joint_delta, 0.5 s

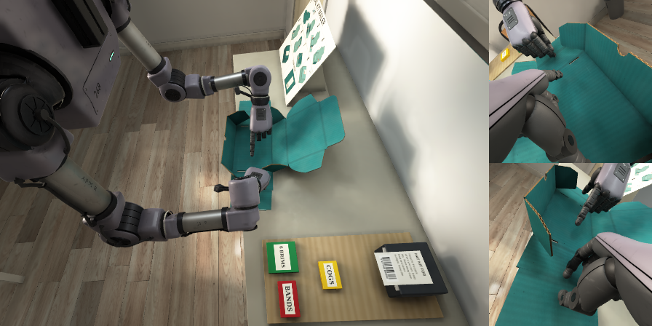R joints -3 6 95 -139 81 110, 381 -108 816, -3 0 -100, 36 93 -1, 9, tips 15 28 123, 22 61 123, 5 44 72, -11 40 64, -27 37 57. L joints 11 3 86 -148 100 88, 416 112 833, 0 14 -99, 10 99 14, 96, tips 17 30 115, 30 -139 102, 5 -43 74, -11 -40 66, -27 -37 59. Torso joints 673. Base. Camera 390 -488 1559, -3 55 -83, 100 -6 -8

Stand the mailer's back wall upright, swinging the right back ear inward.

R498504514506508508515t500489502i501510503m500500503r500500503l500500503 L504497406493426448500t500501499i501493491m500500499r500500500l500500500 B500500500
